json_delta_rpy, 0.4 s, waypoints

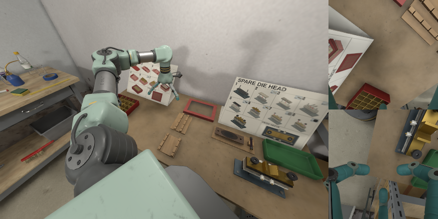R 461 -201 1040, 0 0 -100, 98 17 0, 53, tips 0 -35 136, 30 18 136, -30 17 136. L 457 534 989, 2 -2 -100, 2 -100 2, 142, tips 0 109 127, 96 -55 128, -95 -55 129. Base. Head 52 43. Camera 77 67 1410, 45 57 -69, 79 -62 0

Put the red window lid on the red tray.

{"right": {"position": {"x": 0.1, "y": 0.1, "z": 0.0}, "index": {"index_x": 0.0, "index_y": -0.2, "index_z": 0.1}, "middle": {"middle_x": 0.0, "middle_y": 0.1, "middle_z": -0.1}}, "left": {"position": {"x": 20.8, "y": -37.6, "z": -13.6}, "rotation": {"roll": 0.6, "pitch": 0.0, "yaw": -37.3}, "thumb": {"thumb_x": 0.0, "thumb_y": 0.2, "thumb_z": -0.2}, "index": {"index_x": 0.1, "index_y": 0.2, "index_z": 0.5}, "middle": {"middle_x": -0.8, "middle_y": 0.2, "middle_z": -0.2}}}
